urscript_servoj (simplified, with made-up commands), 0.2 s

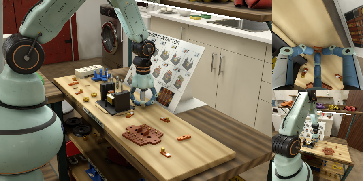R joints 4 32 116 -2 25 62, 419 -38 24, -1 -2 -100, 44 -90 2, 14, tips 0 -21 133, 17 12 133, -3 2 129. Torso joints 283. Base. Camera -238 -1069 589, 48 79 -37, 86 -52 0
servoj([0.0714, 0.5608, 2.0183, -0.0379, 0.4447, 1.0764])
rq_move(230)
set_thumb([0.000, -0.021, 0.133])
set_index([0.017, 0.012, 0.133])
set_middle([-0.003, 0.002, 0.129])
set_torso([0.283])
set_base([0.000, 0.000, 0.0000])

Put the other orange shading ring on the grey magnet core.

servoj([0.0713, 0.5557, 2.0194, -0.0382, 0.4484, 1.0768])
rq_move(255)
set_thumb([0.000, -0.017, 0.131])
set_index([0.013, 0.006, 0.130])
set_middle([-0.002, 0.001, 0.129])
